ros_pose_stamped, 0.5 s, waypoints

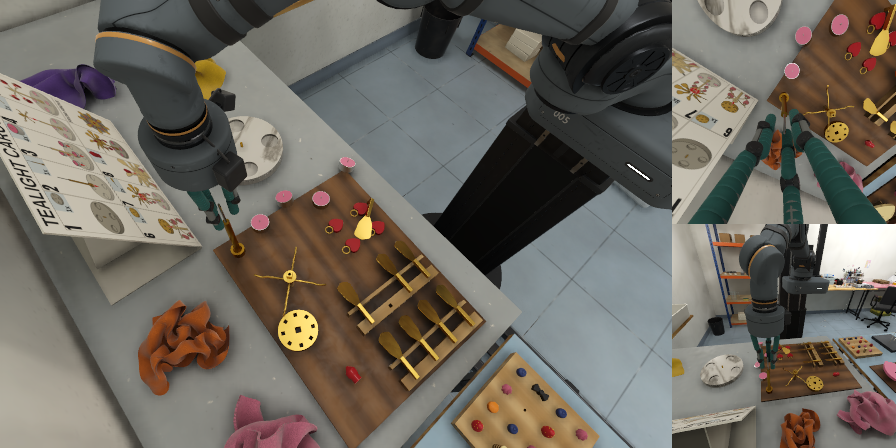R 628 -285 180, 0 0 -100, -97 26 0, 26. Base. Camera 703 23 700, -35 -29 -89, -75 66 8
pose: {position: {x: 0.6281, y: -0.2847, z: 0.1802}, orientation: {x: 0.609, y: -0.793, z: -0.002, w: 0.000}}
gripper: {position: 0.0257}
base: {forward: 0.0000, left: 0.0000, turn_left: 0.000}

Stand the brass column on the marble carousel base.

pose: {position: {x: 0.6278, y: -0.2854, z: 0.1070}, orientation: {x: 0.608, y: -0.794, z: 0.000, w: -0.001}}
